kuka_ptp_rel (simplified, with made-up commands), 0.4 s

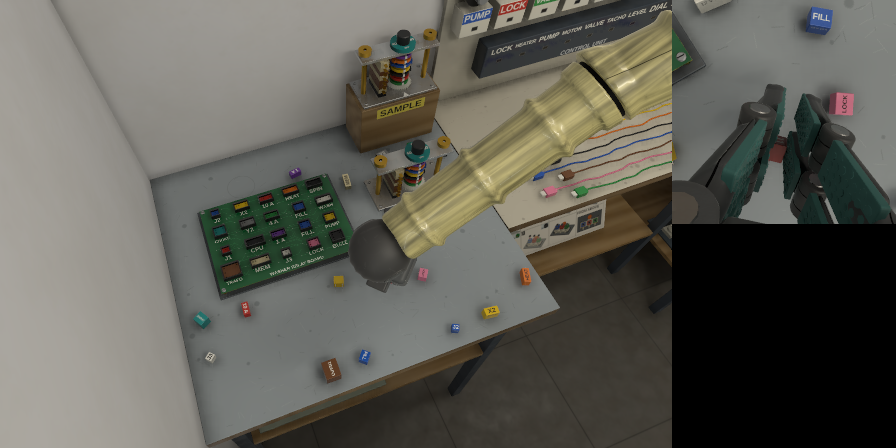R joints 116 33 37 100 -87 -70 -34, 765 -311 877, 1 -40 -92, -100 -3 0, 11. Torso joints 656. Base. Camera 646 99 1679, 27 -47 -84, -88 -48 -2

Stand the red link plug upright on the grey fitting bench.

PTP_REL {A1 1.34, A2 -10.50, A3 -5.01, A4 6.52, A5 -11.94, A6 -6.36, A7 5.95}
GRIP(8.6)
SET_torso({t1 -1.0})
